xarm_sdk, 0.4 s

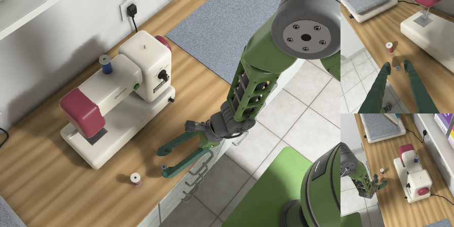R 562 293 57, 33 51 -80, 84 -54 0, 52. Camera 347 529 1055, 29 -34 -90, -73 -68 1
arm.set_servo_cartesian([562.1, 293.5, 57.3, -179.9, -37.1, 57.0])
arm.set_gripper_position(314)

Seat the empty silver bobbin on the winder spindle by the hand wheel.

arm.set_servo_cartesian([568.5, 303.2, 29.3, -179.9, -37.2, 57.0])
